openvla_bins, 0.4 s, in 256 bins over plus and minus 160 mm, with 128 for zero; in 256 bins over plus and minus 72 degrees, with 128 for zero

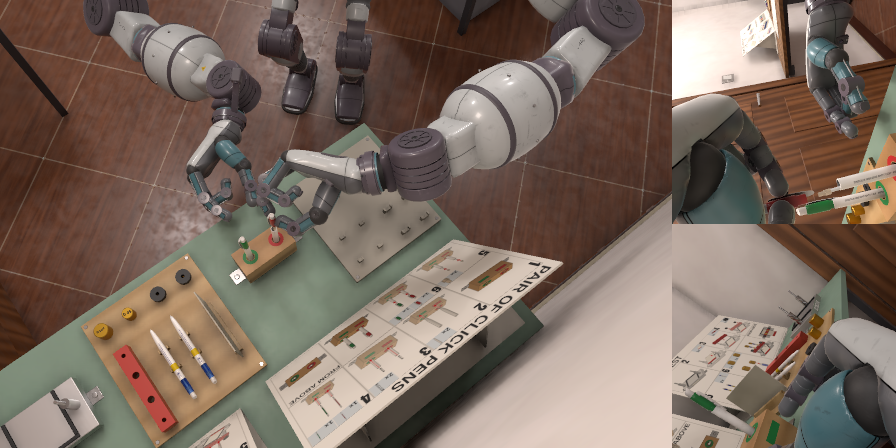R -177 -33 1061, 53 81 -24, -84 50 -19, 17, tips 21 32 154, 23 84 155, 9 54 93. L -104 -6 930, -67 72 17, 70 69 -15, 0, tips 25 -42 133, 27 -69 136, 9 -55 82. Base. Camera 1838, 0 -34 -94

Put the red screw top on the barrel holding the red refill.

128 128 128 128 128 128 36 128 128 128 128 128 128 128 128 128 127 129 133 128 127 128 1 128 128 128 128 128 128 128 129 129 128 128 128
